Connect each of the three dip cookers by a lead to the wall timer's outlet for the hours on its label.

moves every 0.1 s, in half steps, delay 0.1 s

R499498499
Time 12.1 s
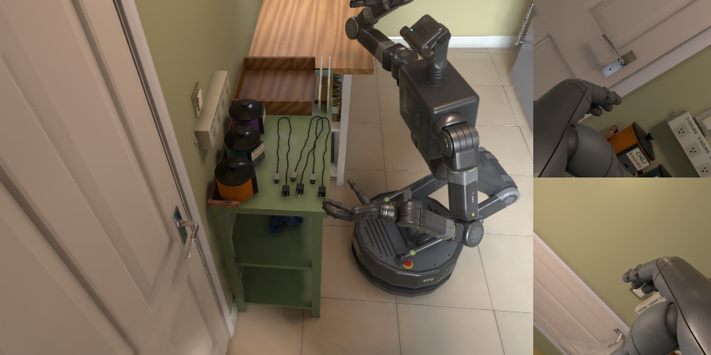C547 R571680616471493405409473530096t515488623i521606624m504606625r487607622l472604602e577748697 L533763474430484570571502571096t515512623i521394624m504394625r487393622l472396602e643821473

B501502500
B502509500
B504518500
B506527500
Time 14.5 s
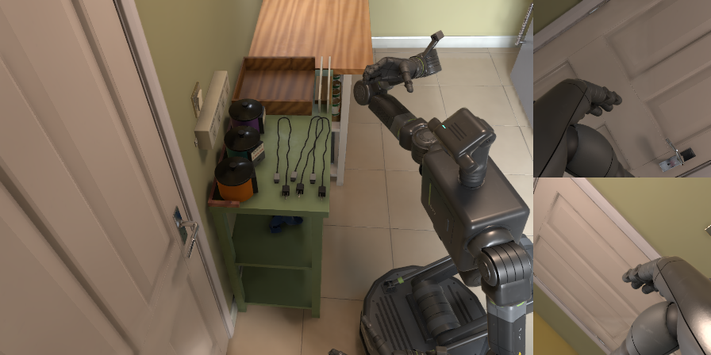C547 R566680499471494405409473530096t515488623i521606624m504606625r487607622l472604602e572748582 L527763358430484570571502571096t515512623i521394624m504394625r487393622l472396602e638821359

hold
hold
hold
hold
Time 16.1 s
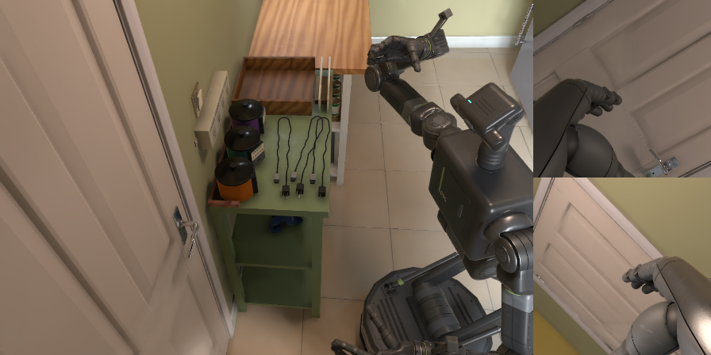C547 R567661499471493405409472530096t515488623i521606624m504606625r487607622l472604602e580733582 L528744357430484570571503571096t515512623i521394624m504394625r487393622l472396602e638804354

R496454499e504456499 L499456499e506448500
R494452497e508454500 L499454499e506448500
R494452497501500499500e510454501 L497456497e504448499
R494454497e510454501 L496456499e503450500
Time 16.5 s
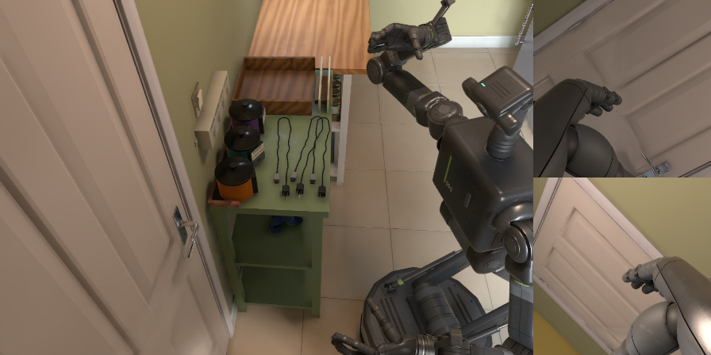C547 R567652499471493405409472530096t515488623i521606624m504606625r487607622l472604602e581725582 L528735357430484570571503571096t515512623i521394624m504394625r487393622l472396602e639794354

R494458497e504460499 L496460499e506450500
R494466497e491468494 L496468499501500499500e511452503
R494482497 Le510468501
hold
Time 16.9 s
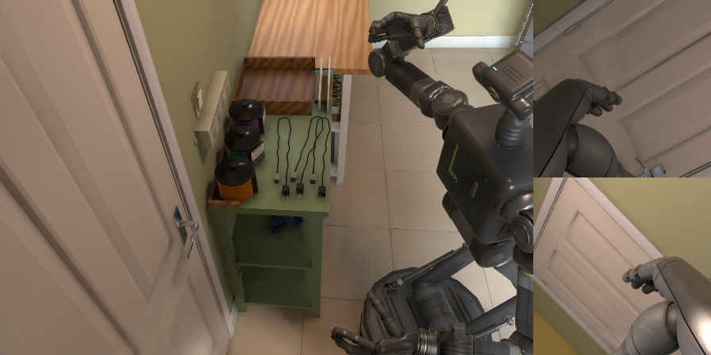C547 R566645498471493405409472530096t515488623i521606624m504606625r487607622l472604602e582717581 L528728357430484570571503571096t515512623i521394624m504394625r487393622l472396602e640784354

R496500499
hold
hold
hold
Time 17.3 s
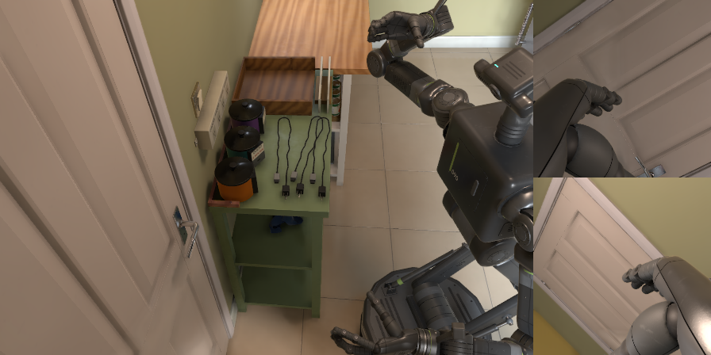C547 R566645498471493405409473530096t515488623i521606624m504606625r487607622l472604602e581716581 L528728357430484570571502571096t515512623i521394624m504394625r487393622l472396602e641782355

hold
Ri499500500m500491500r500498500
Ri497500500m500470494r500475500l501490505
Ri495500500m501448474r501445484l504460505
Ri495500500m502450454r502442458l507438483
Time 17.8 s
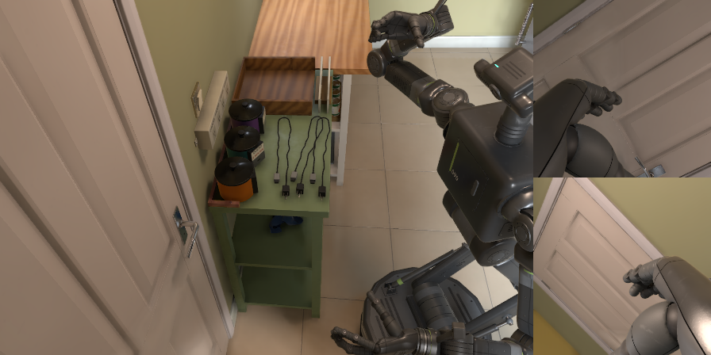C547 R566645498471493405409473530092t515488623i519606624m504584622r487590622l472598606e581716581 L528728357430484570571502571096t515512623i521394624m504394625r487393622l472396602e641782355

Rm502471458r502463446l506449456
Rr501488463l503477457
Rr501499486l500498475
Rm500500498r500501497l500501494
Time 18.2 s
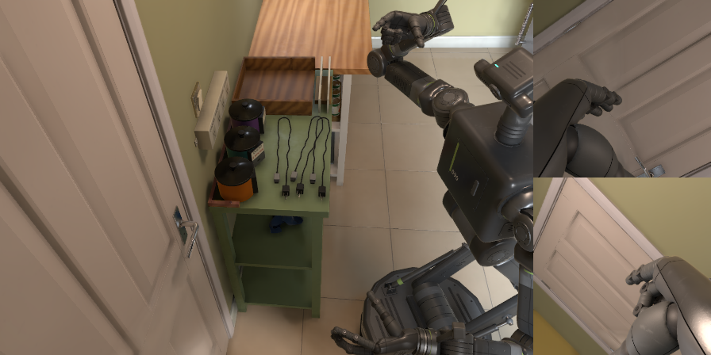C547 R566645498471493405409473530072t515488623i515605624m506544576r490540568l479538566e581716581 L528728357430484570571502571096t515512623i521394624m504394625r487393622l472396602e641782355

Rm500500499r500500499l501500498
R497500497500498497500r500500499l501500498
R497502492497492494500e504504501
R497508480496484487500e501506501
R498514470490474479500e499510499
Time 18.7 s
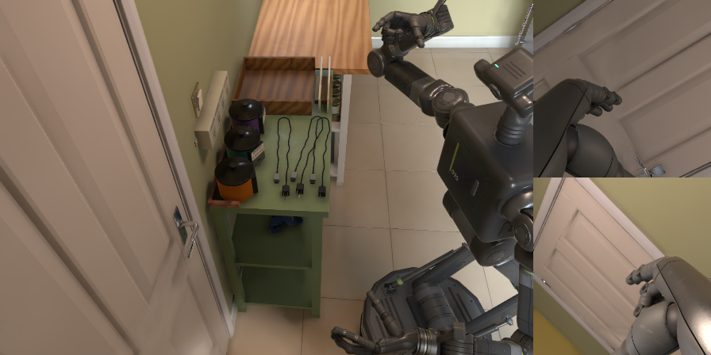C547 R566645498472493404408474528072t515488623i515605624m506544575r490540566l479539561e581716581 L528728357430484570571502571096t515512623i521394624m504394625r487393622l472396602e641782355

R501518462485462469500e493516496
R504518456480452461500e489524495
R508518455474442449500e489528492
R509514459467436440500e490534490
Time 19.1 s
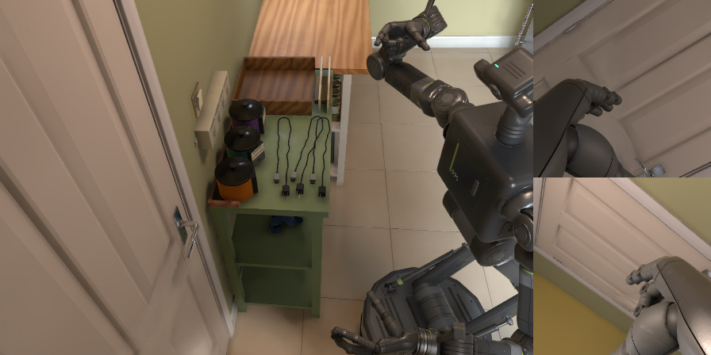C547 R568648491493488401401494508072t515488623i515605624m506544575r490540566l479539560e580719580 L528728357430484570571502571096t515512623i521394624m504394625r487393622l472396602e641782355

R511506469461430428500e490542490
R508496480453428419500e491544489
R497486494445424408500e496550487
R479476513440424398500e503552489
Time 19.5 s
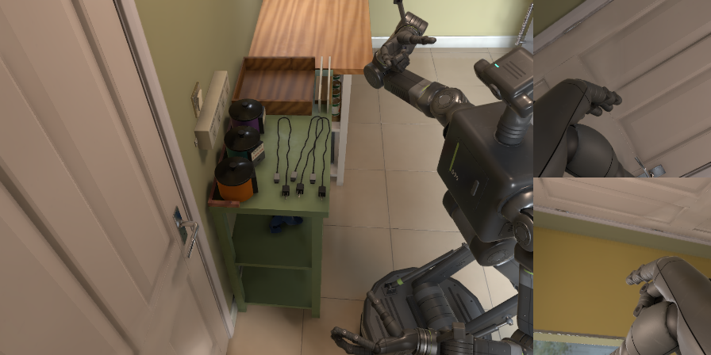C547 R571648485524459412414533460072t515488623i515605624m506544575r490540566l479539560e579726578 L528728357430484570571502571096t515512623i521394624m504394625r487393622l472396602e641782355

R454472533435426389500e505558486
R426476551430428382500e511562486
R398490562427432377500e517564486
R367510571424434371500e524562487
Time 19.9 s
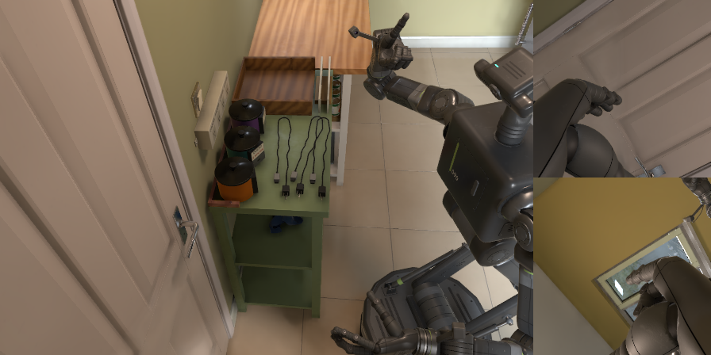C547 R563642492511413451479546414072t515488623i515605624m506544575r490540566l479539560e580737576 L528728357430484570571502571096t515512623i521394624m504394625r487393622l472396602e641782355

R346538576423440370500e529560487
R336574575420446370500e537560488
R333610572420452370500e542558488
R344640560423458375500e547550489
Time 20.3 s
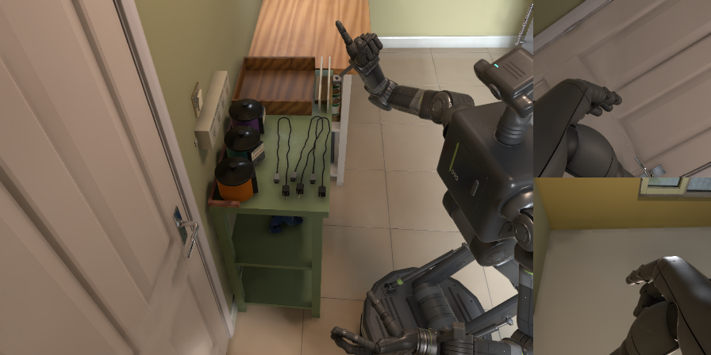C547 R533649508443418489537487408072t515488623i515605624m506544575r490540566l479539560e585748574 L527728357430484570571502571096t515512623i521394624m504394625r487393622l472396602e641782354

R362662550426464384500e548544491
R380684540428470385500e551538491
R406690528432476392500e549536492
R438672518442482408500e545526494
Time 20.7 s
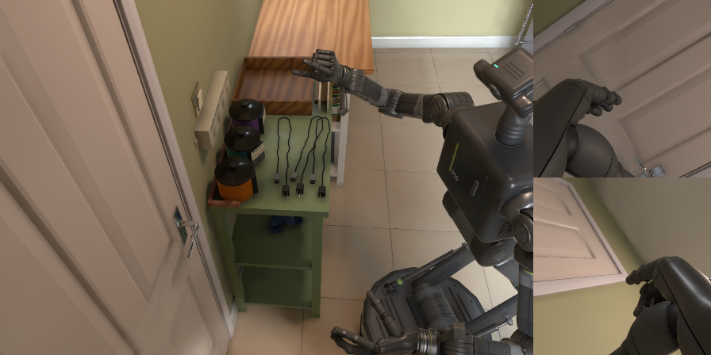C547 R504681518402480494519423440072t515488623i515605624m506544574r490540566l479539560e594758572 L527728357430484570571502571096t515512623i521394624m504394625r487393622l472396602e641783354

R461660509451486419500e541522495
R479636505459490433500
R490610502467494445500
R494582500475496459500
